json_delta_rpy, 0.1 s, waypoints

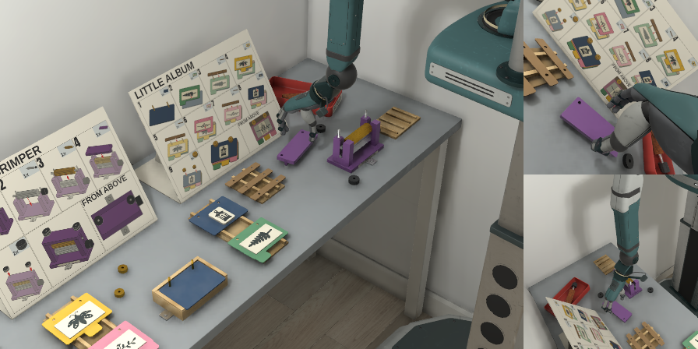R 548 100 63, 1 -4 -100, 97 23 0, 66, tips 15 6 125, 24 87 125, 7 87 125. Base. Camera -638 1428 1280, 56 -56 -61, -72 -70 -1

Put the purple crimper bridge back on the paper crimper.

{"arm": {"position": {"x": 0.0, "y": 1.2, "z": -31.9}, "grip": 0.68, "thumb": {"thumb_x": 0.2, "thumb_y": 1.1, "thumb_z": -0.1}, "index": {"index_x": 0.0, "index_y": 0.2, "index_z": 0.0}, "middle": {"middle_x": 0.0, "middle_y": 0.1, "middle_z": 0.0}}, "base": {"forward": -0.1, "left": 0.0, "turn_left": 0.0}}
